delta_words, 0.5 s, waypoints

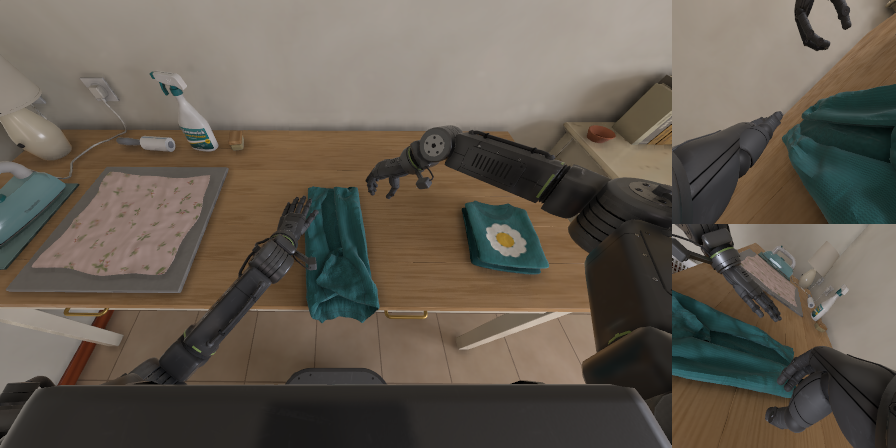R 121 482 446, 0 100 0, -92 0 40, 29, tips 12 19 105, 18 60 105, 3 60 106, -10 61 102, -24 63 92. L -94 565 383, 7 91 42, -15 43 -89, 25, tips 47 -87 63, 23 -120 81, 4 -128 86, -15 -121 82, -33 -101 74. Base. Head 0 54. Camera 1403, 0 81 58, 100 0 0

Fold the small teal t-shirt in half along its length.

R left 50 down 19 away 77 cw 32 open 10t500494500i500505500m500505500r500505500l500505500 L right 14 up 54 away 134 tipnear 18 cw 14 tipleft 5 close 1t500500500i500500500m500499500r500500500l499498497 B500500500
